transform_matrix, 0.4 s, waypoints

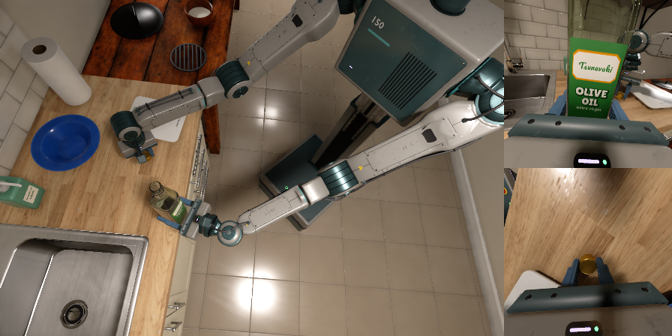R 763 -396 24, 1 0 -100, 99 -15 1, 31. L 810 -149 127, 46 -88 -7, -89 -46 0, 62. Camera 785 122 934, -30 -24 -92, -76 65 8
right matrix: 0.151 0.988 0.010 0.763 0.989 -0.151 -0.002 -0.396 0.000 0.010 -1.000 0.024; gripper: 0.031
left matrix: 0.036 -0.887 0.461 0.810 -0.066 -0.462 -0.884 -0.149 0.997 0.002 -0.075 0.127; gripper: 0.062

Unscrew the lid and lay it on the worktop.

right matrix: 0.168 0.986 0.001 0.763 0.986 -0.168 0.000 -0.395 0.001 0.001 -1.000 0.016; gripper: 0.000
left matrix: 0.035 -0.887 0.461 0.809 -0.065 -0.462 -0.885 -0.148 0.997 0.001 -0.074 0.129; gripper: 0.052
